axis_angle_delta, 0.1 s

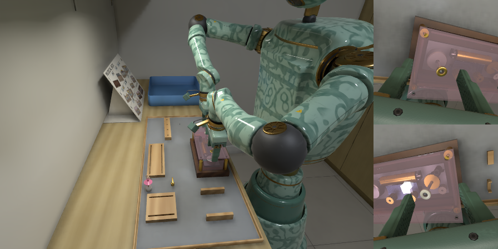R 343 -78 101, 0 19 -98, 0 -98 -19, 65. L 350 77 100, -1 -18 -98, 0 -98 18, 65. Base. Camera 528 703 570, -11 -86 -49, -99 11 3

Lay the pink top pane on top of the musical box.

right position: 0.0 0.5 -0.4; rotation: 0.99 0.04 0.15 1.2; gripper: 6.2
left position: -0.1 -0.5 -0.3; rotation: -0.99 -0.02 0.12 1.3; gripper: 6.2
base: 0.0 0.0 0.0
